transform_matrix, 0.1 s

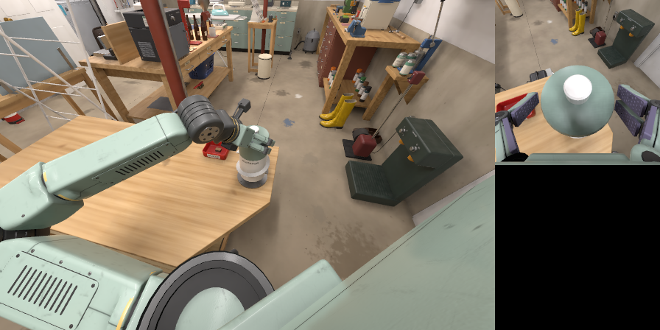R 590 -244 200, 32 -66 -68, -90 -44 0, 120. Base. Camera 226 -36 548, 59 -30 -75, -45 -89 0
matrix: 0.298 -0.900 0.319 0.590 -0.607 -0.437 -0.664 -0.244 0.736 0.004 -0.677 0.200; gripper: 0.120
base: 0.000 0.000 0.000

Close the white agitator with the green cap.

matrix: 0.298 -0.900 0.319 0.582 -0.608 -0.436 -0.664 -0.229 0.736 0.004 -0.677 0.238
